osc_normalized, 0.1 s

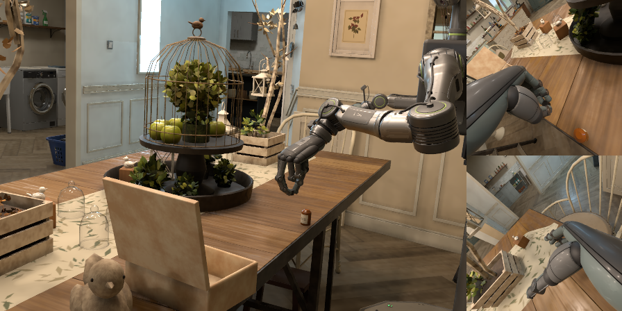R 618 -577 195, 58 69 -43, 65 -72 -26, 114, tips 18 -13 147, 25 124 148, 5 125 149, -15 125 145, -33 123 122. L 397 584 122, 0 1 -100, -64 -77 -1, 8, tips 18 -42 147, 28 -65 149, 8 -69 149, -12 -49 68, -26 -49 61. Camera -91 1992 499, 43 -88 -19, -89 -44 6

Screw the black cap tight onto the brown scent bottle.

[0.000, 0.000, 0.000, 0.000, 0.000, 0.000, -1.00, 0.000, 0.000, 0.000, 0.000, 0.000, 0.000, 0.000, 0.000, 0.000, 0.000, 0.000, 0.000, 0.000, 0.000, 0.000, -0.054, -0.079, -0.054, -0.002, 0.001, -0.045, 1.00, 0.000, 0.000, 0.000, 0.000, 0.000, 0.000, 0.000, 0.000, 0.000, 0.000, 0.000, 0.000, 0.000, 0.000, 0.000]
